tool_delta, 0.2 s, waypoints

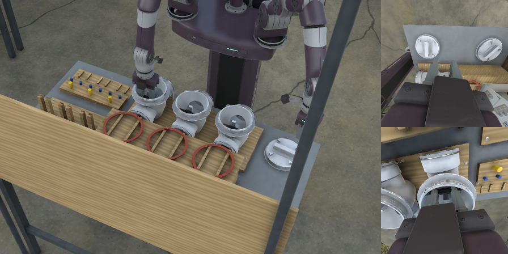R -136 1416 1386, 1 100 1, -91 0 40, 34. L 425 1277 1087, 0 100 0, -55 0 -83, 30. Base. Camera 1559, 2 76 65, 100 -3 0

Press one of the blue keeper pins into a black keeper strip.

R500501484500500500500 L500500500 B500500500
